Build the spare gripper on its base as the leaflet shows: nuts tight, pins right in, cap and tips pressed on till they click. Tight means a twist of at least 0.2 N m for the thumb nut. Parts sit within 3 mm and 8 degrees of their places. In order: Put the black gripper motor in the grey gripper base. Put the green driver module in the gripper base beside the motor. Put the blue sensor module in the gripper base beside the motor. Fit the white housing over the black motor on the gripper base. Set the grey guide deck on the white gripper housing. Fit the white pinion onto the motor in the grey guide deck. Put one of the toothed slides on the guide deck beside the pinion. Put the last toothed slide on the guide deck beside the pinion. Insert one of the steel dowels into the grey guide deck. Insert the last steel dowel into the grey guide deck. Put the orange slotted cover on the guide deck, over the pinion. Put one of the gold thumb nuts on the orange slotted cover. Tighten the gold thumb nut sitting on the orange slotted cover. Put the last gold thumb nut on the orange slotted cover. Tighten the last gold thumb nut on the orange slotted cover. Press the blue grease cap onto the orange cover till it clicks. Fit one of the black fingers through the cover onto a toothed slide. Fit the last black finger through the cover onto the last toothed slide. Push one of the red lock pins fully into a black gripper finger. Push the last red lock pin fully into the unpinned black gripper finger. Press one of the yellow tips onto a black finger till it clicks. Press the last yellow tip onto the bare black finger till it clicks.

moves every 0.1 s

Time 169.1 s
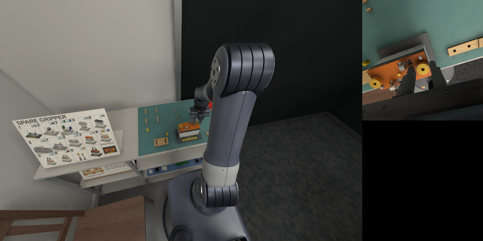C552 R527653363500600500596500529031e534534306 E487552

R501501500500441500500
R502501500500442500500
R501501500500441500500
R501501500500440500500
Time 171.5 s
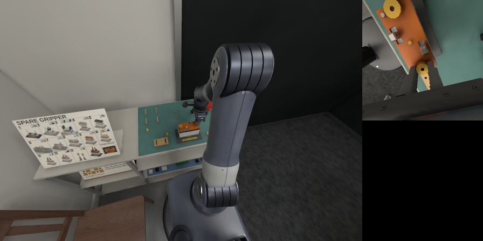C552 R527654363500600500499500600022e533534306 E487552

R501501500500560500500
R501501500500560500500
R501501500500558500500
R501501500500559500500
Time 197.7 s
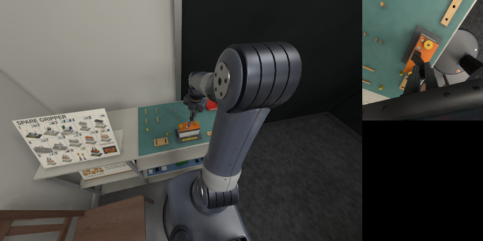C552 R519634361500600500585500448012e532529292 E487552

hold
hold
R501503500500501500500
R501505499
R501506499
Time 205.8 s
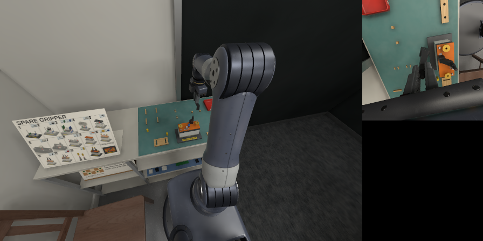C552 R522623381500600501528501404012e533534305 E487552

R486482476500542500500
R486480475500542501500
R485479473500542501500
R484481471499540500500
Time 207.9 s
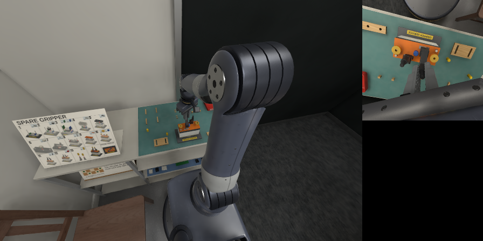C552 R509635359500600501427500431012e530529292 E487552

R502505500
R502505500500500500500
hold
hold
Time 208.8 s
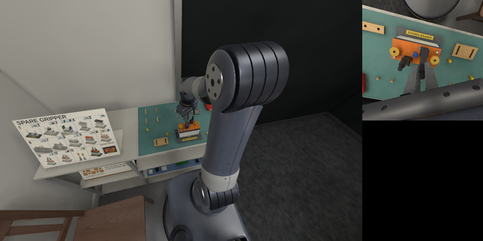C552 R509639359500600501427501431012e529530294 E487552

R501507500
R501506500
R501505500
R502504500
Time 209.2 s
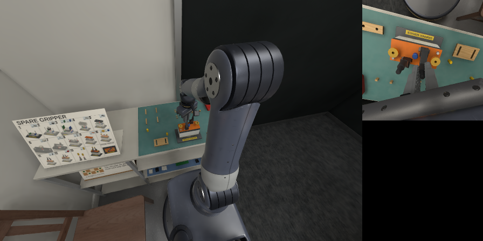C552 R509641359500600501427501431012e529530295 E487552

hold
hold
R502503499500500500510
R502503499500500500508
R501502500
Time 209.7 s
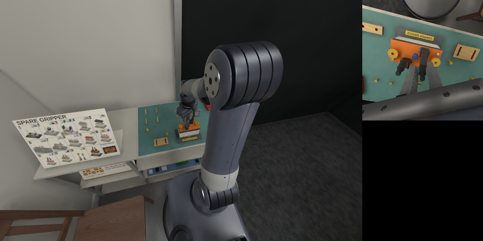C552 R509641359500600501427500431020e529530296 E487552

hold
R501495500
R502485500
R502474500500500499506
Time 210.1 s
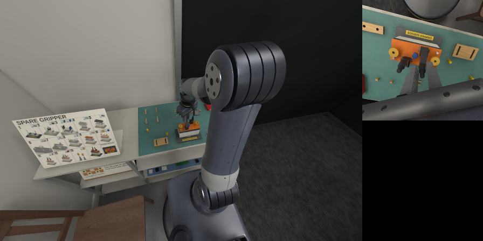C552 R509638359500600501427500431020e529530294 E487552

R503465500499499498500
R508466501498499497500
R515474502497499496500
R525489504496498495500
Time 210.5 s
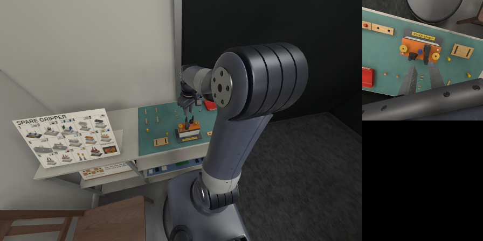C552 R512624359504600499428502430026e531528288 E487552

R533505506495497493500
R541519507492496489500
R546529507490495486500
R550535507489494484500
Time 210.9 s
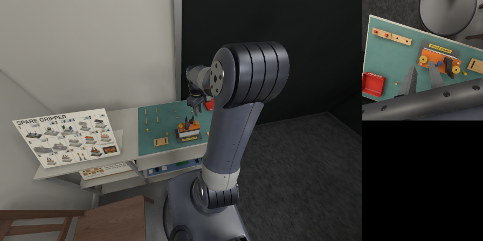C552 R529631362520597488433505426026e531531298 E487552

R552538507487494483500
R551539507486494483500
R550539507486494483500
R549539507486494484500
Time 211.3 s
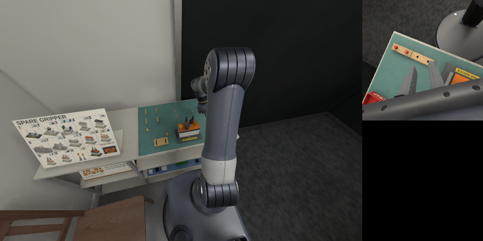C552 R551647365544585472441505420026e532541319 E487552

R548540507487494485500
R541540506489495487500
R531540504491497489500
R519535503494498492500
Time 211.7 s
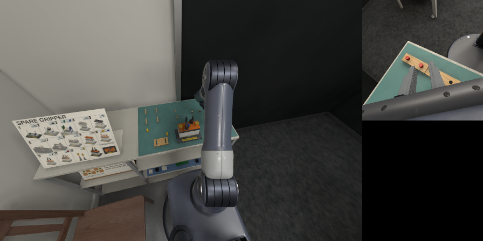C552 R568663368562569462446501416026e535558338 E487552

R510526501496498496500
R505516500498499498500
R502508500
R501504499
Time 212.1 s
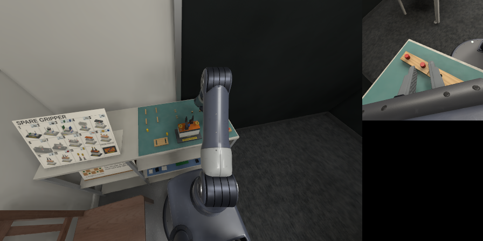C552 R570671369565565460447500415026e535565343 E487552

R501502499
hold
hold
R505506498500499500500
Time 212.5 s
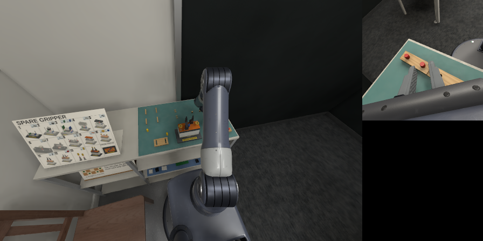C552 R570671369565565460448501415026e535565343 E487552

R510510496
R512511494
R511510494
R507508496
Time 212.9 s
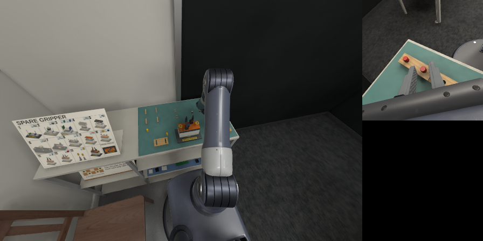C552 R575676367566564461448501414026e538567345 E487552

R505505497
hold
hold
R501501499500500500474
hold
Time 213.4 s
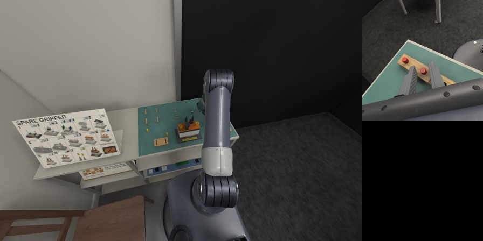C552 R575676366566564461448501414024e538568345 E487552

hold
hold
hold
hold
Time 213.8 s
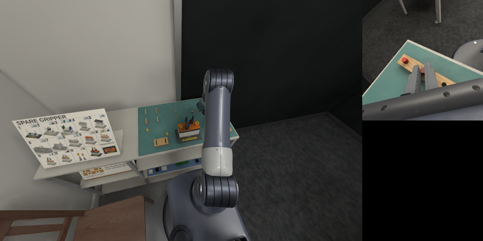C552 R575676366566564461448501414011e538568345 E487552

hold
hold
R501491500
R501480500498497502500
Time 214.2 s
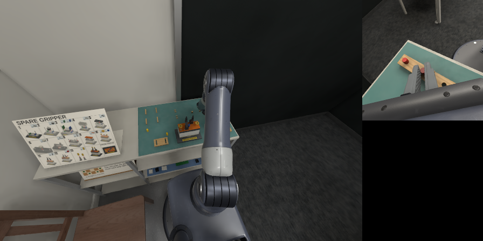C552 R575675366566564461448501414011e538567344 E487552

R500474500493488509500
R499474500487479515500
R498475499484474517500
R496478499484472518500
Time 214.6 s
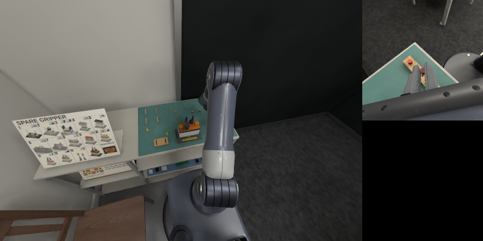C552 R575664366564569466470482406010e538555335 E487552

R495480499484470517500
R494482498485470516500
R492484497485469515500
R491485496485468514500
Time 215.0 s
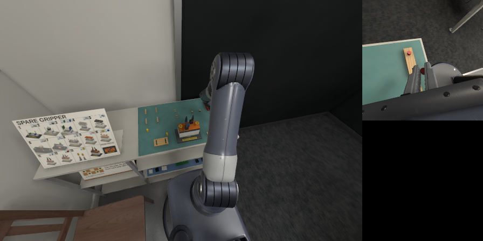C552 R571654366558578478527456414010e538545324 E487552

R489487496486467513500
R489489496487466512500
R488491495487465511500
R487493495488466509500
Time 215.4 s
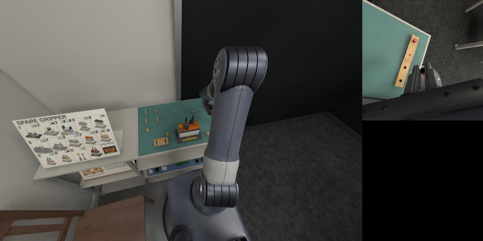C552 R566649364552585490571450450010e537538314 E487552

R486495495488465508500
R486496494489465507500
R486497494489464506500
R486498494490463505500
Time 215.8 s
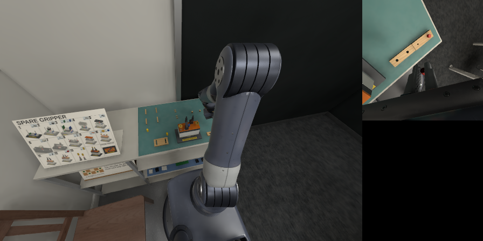C552 R559647361546589501589454503010e536533304 E487552

R486500494491463504500
R486500494491463503500
R486501495492463501500
R486502495493463500500
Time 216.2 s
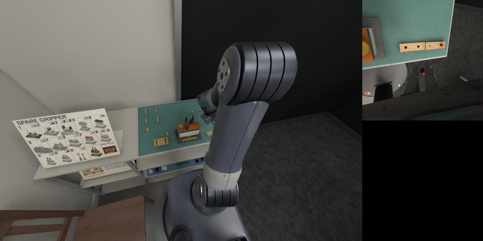C552 R552646359539591513573460556010e535530296 E487552

R486502494494463499500
R486502494494462498500
R485503494495462496500
R485504495495462495500
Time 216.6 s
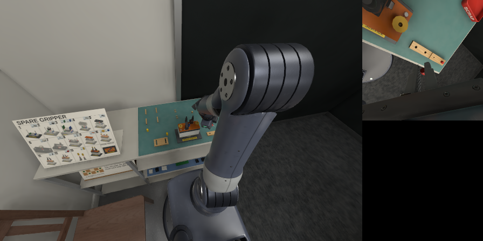C552 R547647356533591524536464586010e534528289 E487552

R486504495496462494500
R486503494497463493500
R485503494498463491500
R485504494499463490500
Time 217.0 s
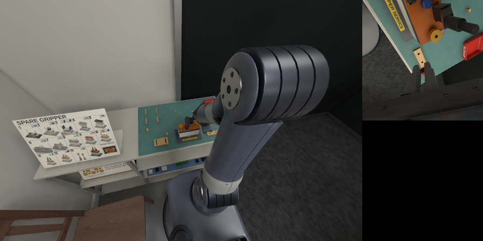C552 R539648353525589537473469591010e533527285 E487552

R485504494499464489500
R485503494499465489500
R485503493500465488500
R484504492501465486500
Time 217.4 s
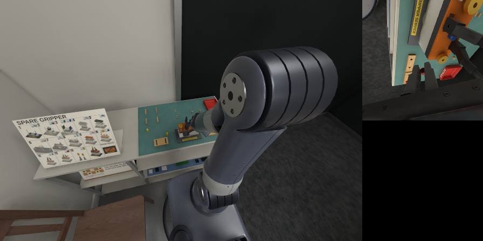C552 R531650350517586549425480563010e533527282 E487552

R482504492502465484500
R482504493503466484500
R481505492503466483500
R480506492504467482500
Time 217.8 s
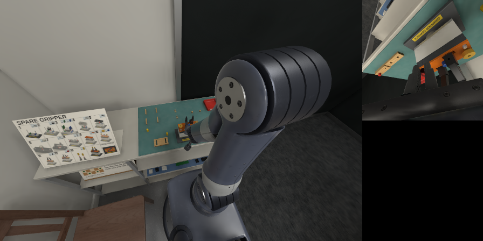C552 R523651347511580559401501517010e531527282 E487552

R481506493504471483500
R482507494504476486500
R487507497503482489500
R492506501502489493500
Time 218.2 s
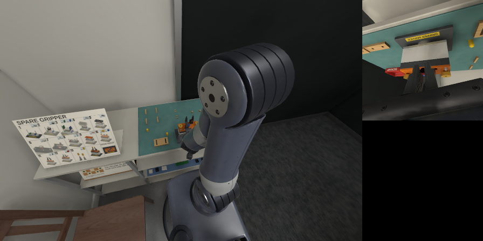C552 R514653344505575567404523482010e525528286 E487552

R498505502501495497500
R500504502501498499500
R502503502
hold
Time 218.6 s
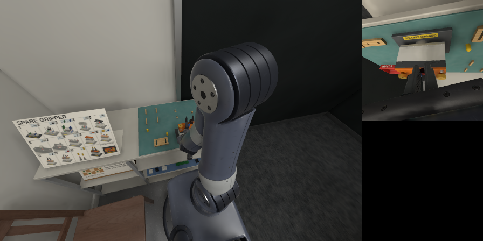C552 R513654344504573568406526477010e523529289 E487552

hold
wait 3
R503503501
hold
hold
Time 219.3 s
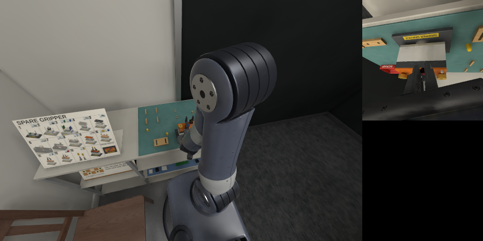C552 R513654344504573568406526478010e523529289 E487552

hold
R502502505500499500500
R501502508
R501502508
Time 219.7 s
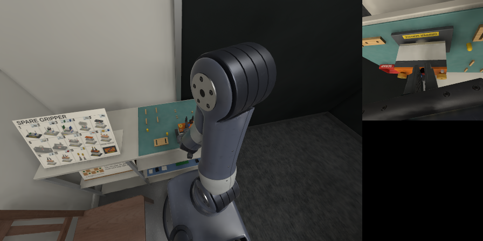C552 R513654346504573568406526477010e523529290 E487552

R501502506
R501502504
R501502504
R502502504
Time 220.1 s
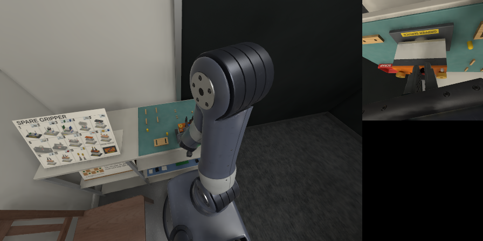C552 R512654348504573568406526477010e523529291 E487552

R502502504
hold
hold
hold
R502502502
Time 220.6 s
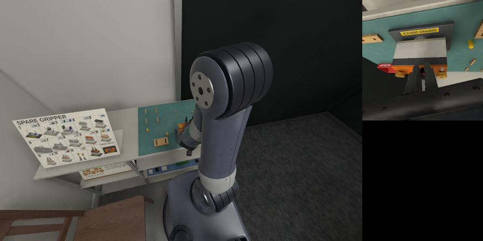C552 R512654349504573568406526477010e523530291 E487552

R501502504
R501502505
R501502505
R501502505
